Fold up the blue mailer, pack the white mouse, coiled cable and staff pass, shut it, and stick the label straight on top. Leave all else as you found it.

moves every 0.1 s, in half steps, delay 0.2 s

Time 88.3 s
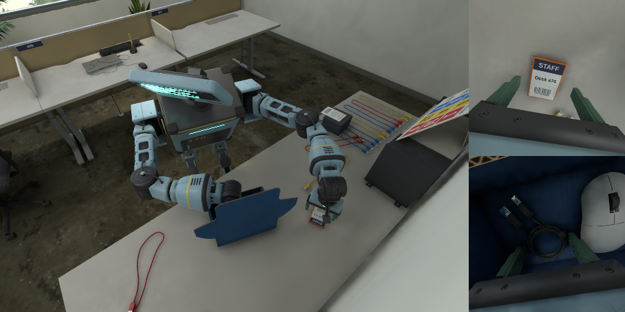C548 R491725354504599490595500532078e413671372 L576719366505599509412500548095e568661438

R493408524 L500498500
R486406540501504501500
R471402542504518499500
R457402542509536497500
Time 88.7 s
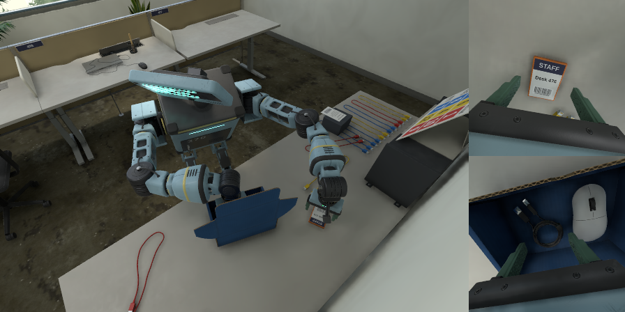C548 R490713356504599490595500532078e413665372 L576719366505599509412500548095e568661438

R446398542513552496500
R439398541516562496500e445432510
R435398539516568496500e436426515
R436400538517568494497e436436518
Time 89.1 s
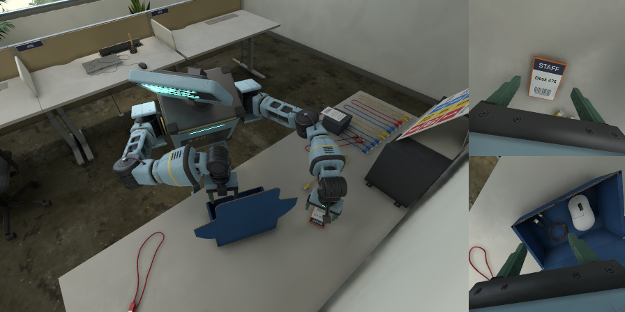C548 R480689367504600496600496503078e405655372 L576719366505599509412500548095e567661438

R440412519517568494500 Le497494500
R446426491517568494497
R456450450516568496500
R465472414516566496497
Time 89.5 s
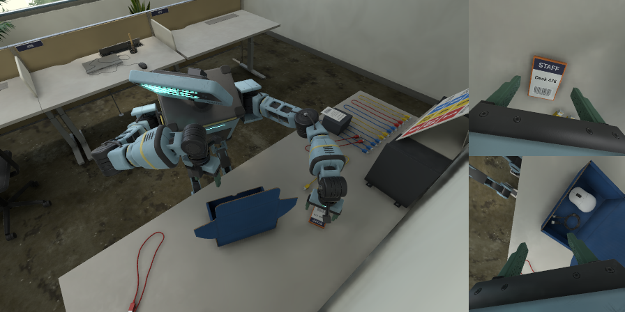C548 R467669372508600505589495454072e392641376 L576719366505599510412500548095e567661438

R470486389516568496500
R472492384514566494497
R485500388511556494500
R501508398509542497497e545500497
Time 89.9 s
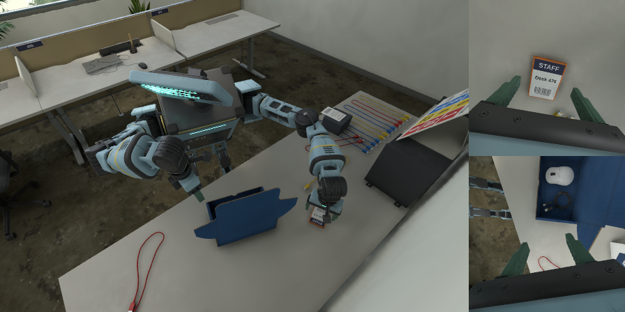C548 R460663357515598510560499420069e387640376 L576719366505599509412500548095e567660438

R523518415504524499500
R540522430500508500497
R540522449
R524512476497498500497
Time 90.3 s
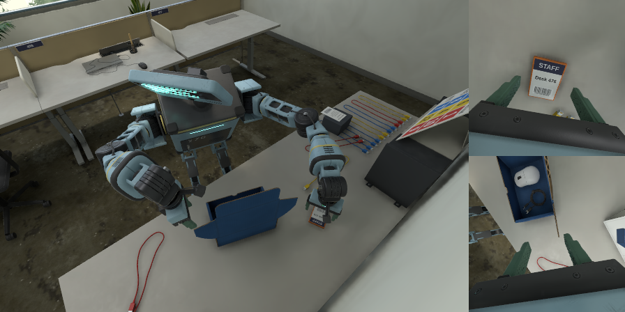C548 R460664333522597512531505405060e395641376 L576719366505599509412500548095e567660438

hold
R500500500497498500497
hold
R503500500500500500497
